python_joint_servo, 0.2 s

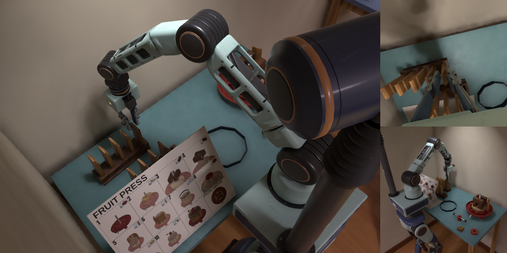R joints -9 50 13 81 -13 50 22, 588 172 927, 0 1 -100, 5 -100 -1, 22. Torso joints 423. Base. Camera -132 437 1919, 47 -33 -82, -66 -75 -7
arm.servo_j([-0.149, 0.870, 0.231, 1.420, -0.224, 0.872, 0.392])
arm.gripper.move(0.022)
torso.move(0.423)
base.move(0.000, 0.000, 0.000)

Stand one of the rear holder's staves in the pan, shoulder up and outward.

arm.gripper.move(0.000)
